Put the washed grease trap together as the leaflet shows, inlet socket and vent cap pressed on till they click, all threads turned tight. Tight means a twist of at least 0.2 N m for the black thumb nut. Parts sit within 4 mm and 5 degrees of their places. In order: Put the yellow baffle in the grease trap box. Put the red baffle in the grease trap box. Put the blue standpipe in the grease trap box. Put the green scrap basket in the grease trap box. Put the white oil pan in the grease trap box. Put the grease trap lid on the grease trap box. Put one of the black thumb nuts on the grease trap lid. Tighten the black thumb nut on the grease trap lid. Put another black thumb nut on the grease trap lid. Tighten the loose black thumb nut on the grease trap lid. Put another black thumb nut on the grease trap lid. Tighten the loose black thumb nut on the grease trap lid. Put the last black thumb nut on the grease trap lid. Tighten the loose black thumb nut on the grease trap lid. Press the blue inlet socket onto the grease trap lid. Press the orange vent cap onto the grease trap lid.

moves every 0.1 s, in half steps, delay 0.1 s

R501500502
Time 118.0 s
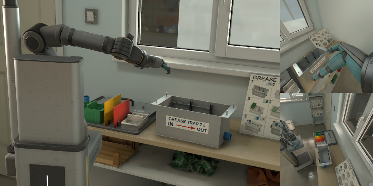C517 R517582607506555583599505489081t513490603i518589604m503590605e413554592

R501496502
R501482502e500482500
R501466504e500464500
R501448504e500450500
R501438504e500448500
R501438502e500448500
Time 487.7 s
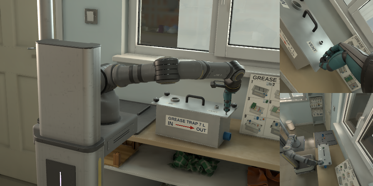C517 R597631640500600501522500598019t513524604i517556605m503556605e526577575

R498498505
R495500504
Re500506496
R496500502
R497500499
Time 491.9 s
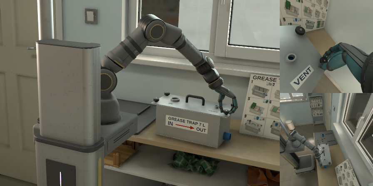C517 R597633640500600501593500462022t513521605i517556605m503555605e514546613

Rt500504499
R497500503498512501500i500496499
R497500503t500507499i501498500m499499500
Rt501511497i501495499m499498499
Rt501515496i500493498m500497499
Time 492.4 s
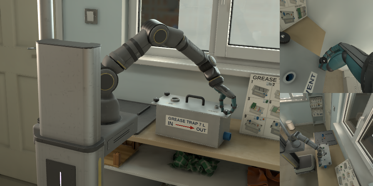C517 R597633640500600500575500434022t513521605i517556605m504555605e516550618

Rt501512497
Rt501509498i499494499
hold
Rt501504499i500497499m500498499
Rt500501500i500500499m500499500
Rt500499500i500501500m500501500
R498498501t500498500i500501500m500502500
R498496501500478500500t500498500i500502500m500502500
R500498500500442500500t500497500i500502500m500502500
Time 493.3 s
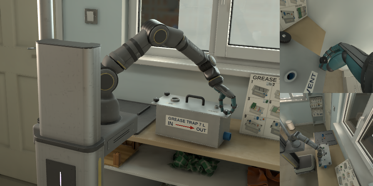C517 R597633640500600500575500434025t512521605i517559605m504558605e516550618

R500498500500410500500t500498500i500502500m500502500
R499498498500394500500i500501500e482466436
R498498501501388502500i500499500
R498500501501386502500i500499500
R500502500501386502500
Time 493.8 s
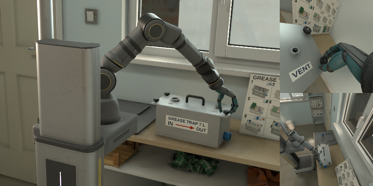C517 R596633641499600499600501499028t512519605i517560605m504560605e513544608

R502502499502388499500
R504498500502388499500e546606337
R504492500504388498500
R505490498504388500500
R503492497504388500500
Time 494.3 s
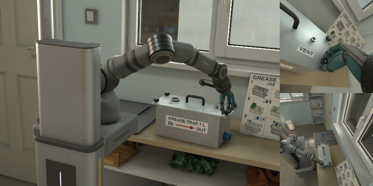C517 R596633641500600498566502575029t512519605i517560605m504560605e520559579

R501498497503408501500t501502500i500498500m500498500
R500500500503444501500t501510498i500494499m500497499
R500502500501498502500t502523493i500486496m500492497
R499500503500552500500t504534485i499480492m500489496
R499500503500590500500t504533484i499480492e464412492
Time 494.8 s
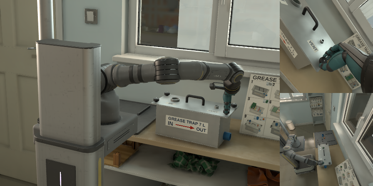C517 R597633640500600499527501596020t513523604i518556604m504556604e526577575

R500500504500608500500t504532485m500491497
R497502503500612500500t504530487i500481493m501493498
R497502503500614500500t504526490i501484495m501494498
R499502503502614499500t504522492i501487496m501495499e450394655
R500498500501614497500t504517495i501490498m500496499
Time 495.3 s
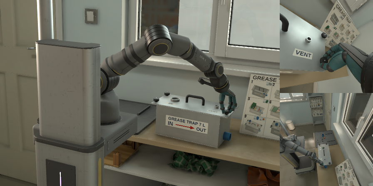C517 R596633641499600499589502546019t511524604i517555604m504556604e518552585

R502498499501614497500t503512496i499493498m500496499
R502498499498614496500t503509498i499494499m500497499e489498599
R502498499498614496500t503508498i499495499m500496499
R500498500497614499500t503510497i499493498
R500498500497594499500t501506499i500496499m500498500
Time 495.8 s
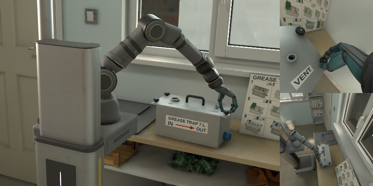C517 R597633641500600500593500463021t513523604i518556605m503557605e513545612

R498500501497556499500t499501500i501500500m500501500
R498498501499502498500t499499500i500501500m500501500
R497500499500448500500t499499500i500502500m500502500
R499498498500410500500t500498500i499502500m500502500
R499498498500392500500m500502500e482464434
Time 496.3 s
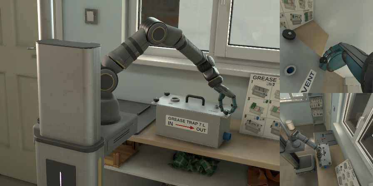C517 R597633641500600500587500450024t512522604i518559605m503559605e515548617

R498500501501388502500i500501500m500501500
R498502501501386502500t500498500
R500502500501386502500t500498500
R503500501500388500500t500498500
R503496501502388499500e546606337
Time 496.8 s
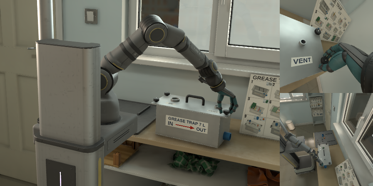C517 R596634641498600498594502533028t512520604i518560605m503560605e514545599

R504492500504388498500
R505490498506388499500
R505492496504388500500
R501498497504408500500t500504500i500496500m500496500
R500500500503444501500
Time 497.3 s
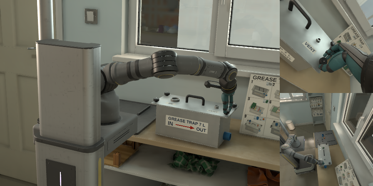C517 R597633640500600499537501593029t512519604i518560605m503560605e524571574

R498500501500498500500t501503500i500498500m500499500
R499500503500552500500t501514497i499492498m500497499
R499500503500590500500t502522493i499488496m500495498e464410492
R499500503500608500500t502518494i499491497m500496498
R499502503500610500500t503518494i500490497
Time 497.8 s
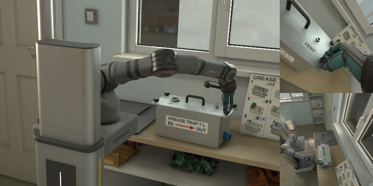C517 R596633640500600499555501584020t512523604i518555605m503556604e523570574

R499502503500612500500t503518494i500489497
R499500503499612498500t504521493i499486496m501494499e450396655
R501498502499612498500t505522492i499485495m501492498
R503496501501614497500t505520493
R502496499498614496500t505518494i499487496m500493498
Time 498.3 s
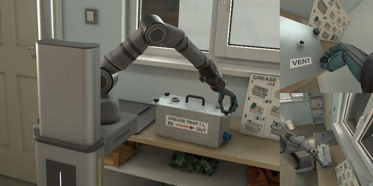C517 R596633640499600500599501514019t511525604i518556605m504557604e514545599

R503496501498614496500t504516495i499488496
R501498502497612499500t503514496i499490497m500495499e521536567
R500498500497592499500t502513496i499491497m500496499
R498498501497556499500t502512497i499492498m500497499
Rt502510497i499493498m500498499
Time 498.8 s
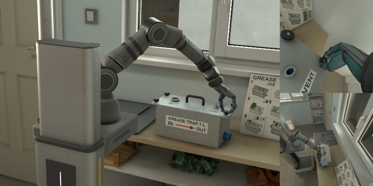C517 R597633640500600500578500438020t513524604i518556605m503556605e515548617

R498498501498506501500t502509498
Ri499493498
Rt501509498i499492498
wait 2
Rt500505499i500496499m500498500
Rt501500500i500499500m500499500
Rt500499500i500501500m500501500
R500500500500492500500t500498500i500502500m500502500
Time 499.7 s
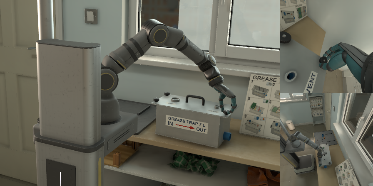C517 R597633641500600499575500434022t513523604i518558605m503557605e516550619

R502500499500460500500t500498500i500502500m500503500
R502500499500424500500t500498500i500502500
R499500498500400500500i500501500
R497500499500390500500t500499500i500499500e486472429
R498500501501388502500i500499500
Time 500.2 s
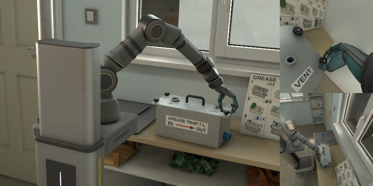C517 R597633640500600499596500473027t513520604i518560605m503560605e513545614

R498502501501388502500t500498500
R500502500501388502500i500501500
R501500502503388501500
R504494500504388500500
R504490500506388499500e545644375
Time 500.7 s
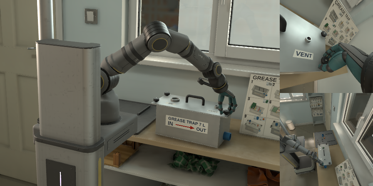C517 R596634641499600497583503556029t513518604i518560605m503560605e517550589

R505490498504386500500e545646430
R503496497504394500500t499503500i500497500m501497500e544626481
R500500500503426501500t500504500m501499500
R498502501503468501500t501516496i499490497m500495498
R499500503500526500500t500501500i500499500m500499500
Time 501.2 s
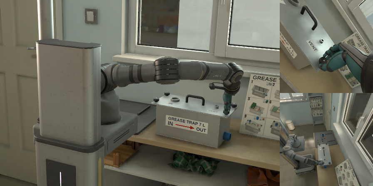C517 R597633640500600499524501597025t513521604i518558605m504558605e526577575

R501498502500572500500t501513497i500492498m500496499
R499500503499602498500t502524491i500484495m500493498
R497502503500610500500t504531487i499481493m500491497
R497502503500612500500t505527489i499483494m500493497e453364606
R499502503500612500500t507524491i498484495m501493498
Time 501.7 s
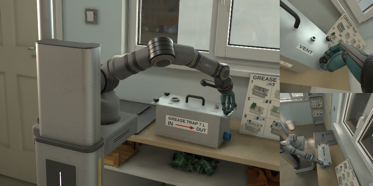C517 R597633640499600499574501567018t509524604i518555605m503555604e521561577

R499500503499612498500t507519494i499487496m501495499
R501496502501612497500t507515496i499490497m501496499e463450643
R501496502501614497500t507511497i499492498m500497499
R501498502498614496500t506507499i499494499m500498500
R502498504497614497500t505506499i499495499m500499500e513530573
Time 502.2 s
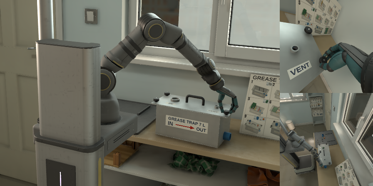C517 R597633640499600501599501487020t512523604i518556605m503555605e513544607

R502498504497606499500t502504499i499496499
R500500504497574499500t500502500i500499500
R499500503498530501500t499501500i500501500m500501500
R499500503498472501500t500500499i501501500m500502500
R501500502498426501500t501499500i500502500m500502500
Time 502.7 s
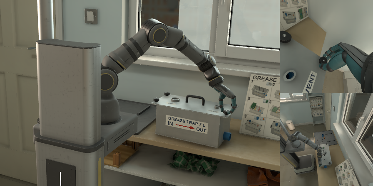C517 R597633640500600500577500436023t512521605i518558606m503556605e516550618

R500500500498400501500t501498500i500502500m500503500
R497498499500390500500t500498500i500502500
R498500501501388502500e501488412
R498502501501388502500t500498500
R500504500500388500500t500499500
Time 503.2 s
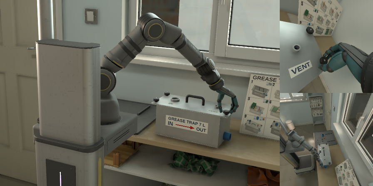C517 R596633641499600499600501508028t512519604i518560606m503559605e512544607

R503498501502388499500
R504494500502388499500
R505490498504388500500e547646374
R503492497504386500500m500501500
R503496497504394500500t500503500i500496500m500497500
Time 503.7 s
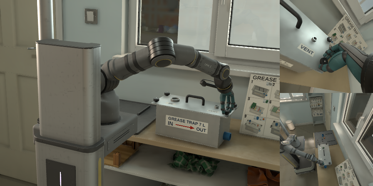C517 R597633641500600498559502580029t512519604i518560606m503560605e521561577

R500500500503424501500t501504500m500499500
R499502503503468501500t502516496i499489497m500495498
R500500500501526502500t500501500i500498500m500499500
R501500502500574500500t501513497i499492498m500496499
R499500503500602500500t502523492i499485495m500494498
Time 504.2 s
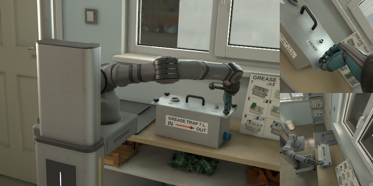C517 R597633640500600499533501594023t513521604i518556605m503557604e526576574

R497502503500610500500t502522493i499486495e456368554
R499502503500612500500m500495499
R498502501500612500500t504520494i499486496
R500500500499612498500t505519494i499487496e453414656
R502498499501614497500t506515496i499490497m501496499
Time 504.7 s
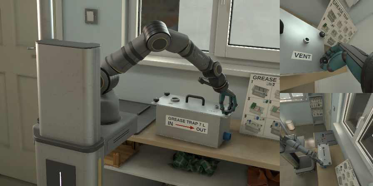C517 R596633641499600499592501538019t510524604i518555605m503555604e517549589

R502498499501614497500t505510497i500491497m501497499
R502498499499614498500t504507498i500493498m501498499
R501498502497614499500t502506499i500494499m500499500
R501498502497608499500t502506499
R499498503497574499500t502509498i499493498m500498500e521536539
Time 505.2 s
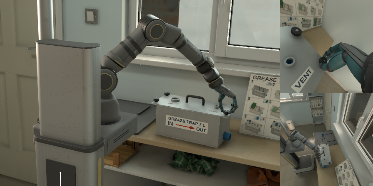C517 R597633640500600501589501454021t513522604i518555605m503555605e513545614

R499500503497538499500i499494498
R498500501t502507498i499495498m500499499
Rt502506499i500496499
Rt502505499
Rt502509498i499493498m500498499
Rt502512497i499490497m500496499
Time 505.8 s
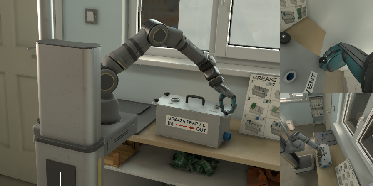C517 R597633640501600500575499434021t513522604i518556605m503556605e516550619

Rt502509498i499493498m500497499
Rt501503500i500498500m500499500
R498498501500494500500t500499500i500501500m500501500
R500498500501462502500t500498500i500502500m500502500
R500500500499424503500t500498500i500502500m500503500
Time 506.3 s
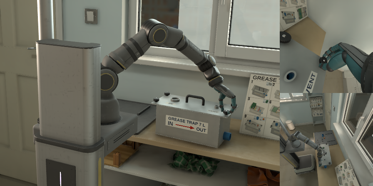C517 R597633640501600500577499436023t513522604i518557606m503556605e516550619

R500500500498398501500t500497500i500502500m500503500
R497500499500390500500m500502500
R498500501501388502500i500502500e501486412
R497502499501388502500
R500502500501388502500
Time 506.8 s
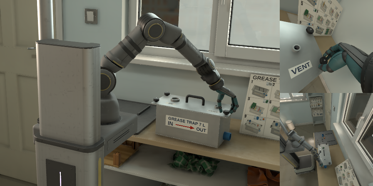C517 R596633641499600499600501508028t513519604i518560606m503559605e512544607

R503500501502388499500m501501501
R504494500504388498500
R505490498504388500500
R503492497504388500500e547648427
R501496497504392500500t500503500i500496500m500497500
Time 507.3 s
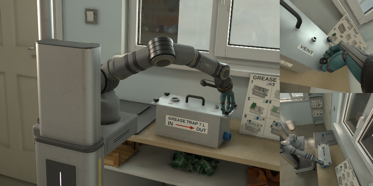C517 R597633641500600498559502580029t513518604i518560606m504560606e521561578

R499500498503424501500i500497499m500498499
R498502501503468501500t501516496i499489497m500494498
R501502502500528500500t500503500i500498500m500497500
R501500502500574500500t501512497i499492498m500496499
R499500503500602500500t503525491i499483495m500493498
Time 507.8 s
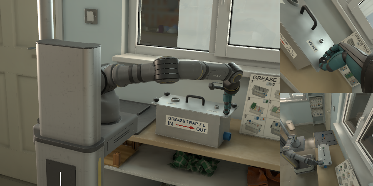C517 R597633640500600499533500594022t513522604i518556605m504556605e526576574

R497502503500610500500t504531486i499480492m500491496
R499504503500610500500t503527489i499483494m500493497e455366607
R498502501500612500500t503524492i499484495m500493498
R500500500500612500500t504519494i499487496m500494499
R502498499501614497500t504515496i500489497m501496499e462454641
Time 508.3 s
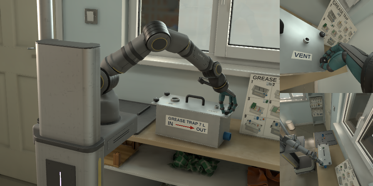C517 R596633640499600499592501538019t511524604i517555605m503555605e517549589

R502498499501614497500t504510498i500492498m501497499
R502498499499614498500t503507498i500494498
R501500502497614499500t502505499i499495499m500499500
R501500502497608499500t501504499i499497499
R499500503497574499500t500502500i500499500
